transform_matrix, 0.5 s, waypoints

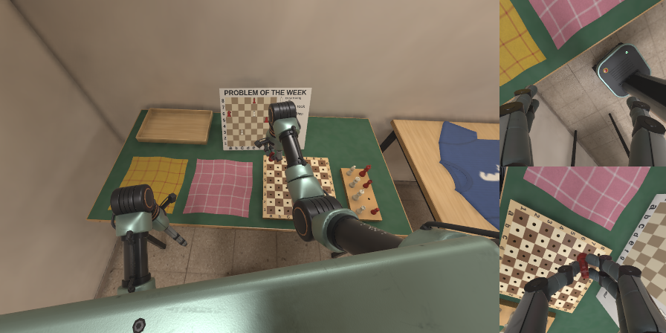R 575 -161 176, 7 1 -100, 94 32 7, 6, tips 0 -11 145, 12 12 146, -12 12 146. L 341 240 157, 0 -1 -100, -72 -70 0, 126, tips 0 75 145, 12 -74 147, -12 -74 147. Base. Head -8 57. Camera 113 6 830, 54 -9 -84, -15 -99 1
right matrix: -0.323 0.943 0.075 0.575 0.946 0.324 0.008 -0.161 -0.017 0.073 -0.997 0.176; gripper: 0.006; thumb: 0.000 -0.011 0.145; index: 0.012 0.012 0.146; middle: -0.012 0.012 0.146
left matrix: 0.697 -0.717 0.003 0.341 -0.717 -0.697 -0.009 0.240 0.009 0.005 -1.000 0.157; gripper: 0.126; thumb: 0.000 0.075 0.145; index: 0.012 -0.074 0.147; middle: -0.012 -0.074 0.147
base: 0.000 0.000 0.000
head: -0.148 0.999

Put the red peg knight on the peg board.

right matrix: -0.333 0.940 0.071 0.580 0.943 0.332 0.025 -0.171 0.000 0.075 -0.997 0.172; gripper: 0.000; thumb: 0.000 0.004 0.138; index: 0.012 0.000 0.141; middle: -0.012 0.001 0.142
left matrix: 0.697 -0.717 0.003 0.346 -0.717 -0.697 0.004 0.231 -0.001 -0.005 -1.000 0.158
base: 0.001 -0.003 0.000
